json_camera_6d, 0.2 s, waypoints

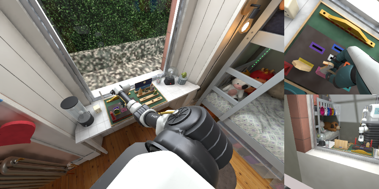R -175 106 882, 7 95 30, -41 -25 88, 1, tips 15 39 124, 24 54 126, 7 55 125, -10 42 56, -22 41 51. Base. Head -47 49. Camera 1549, 0 -66 -75
{"arm": {"position": [-0.175, 0.106, 0.882], "rotation": [-0.909, 0.188, -0.372, -0.411, -0.247, 0.878], "gripper": 0.001, "thumb": [0.015, 0.039, 0.124], "index": [0.024, 0.054, 0.126], "middle": [0.007, 0.055, 0.125], "ring": [-0.010, 0.042, 0.056], "little": [-0.022, 0.041, 0.051]}, "base": [0.000, 0.000, 0.000], "head": [-0.822, 0.852]}

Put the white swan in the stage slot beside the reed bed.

{"arm": {"position": [-0.176, 0.108, 0.887], "rotation": [-0.917, 0.187, -0.353, -0.393, -0.264, 0.881], "gripper": 0.000, "thumb": [0.018, 0.057, 0.117], "index": [0.022, 0.044, 0.122], "middle": [0.005, 0.047, 0.122], "ring": [-0.010, 0.042, 0.056], "little": [-0.021, 0.041, 0.051]}, "base": [0.000, 0.000, 0.000], "head": [-0.820, 0.852]}
